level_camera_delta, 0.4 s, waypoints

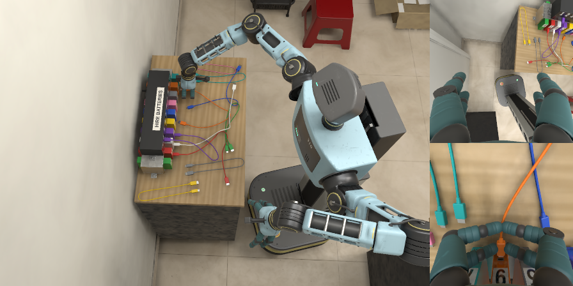R -135 1620 959, -4 100 0, -3 0 -100, 0, tips 19 -5 109, 19 7 109, -19 11 108, -19 -13 108. L 118 1281 283, -33 93 14, -1 -15 99, 112, tips 19 66 131, 19 -66 131, -19 -66 131, -19 66 131. Base. Camera 2435, -1 92 40, 100 1 0

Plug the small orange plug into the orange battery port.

R492500500500501500500t500507494i500489491m500489492r500511492 L500500500 B500500500
